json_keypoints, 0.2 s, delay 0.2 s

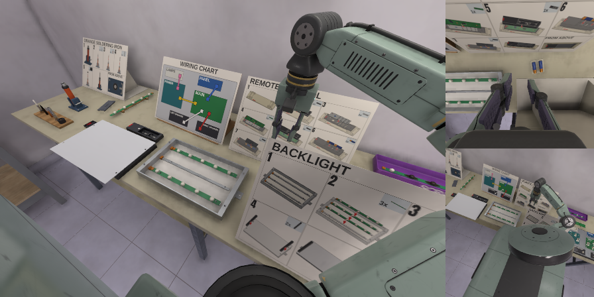R 662 73 206, 0 0 -100, -3 -100 0, 30. Base. Camera 228 39 527, 63 35 -70, 48 -88 0
{"arm": {"points": [661.9, 72.1, 325.8, 662.4, 97.6, 205.9, 660.9, 47.4, 205.7]}, "base": [0.0, 0.0, 0.000]}

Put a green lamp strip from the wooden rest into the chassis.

{"arm": {"points": [662.0, 72.4, 325.7, 662.5, 97.9, 205.8, 661.0, 47.7, 205.7]}, "base": [-1.6, 79.0, -0.001]}
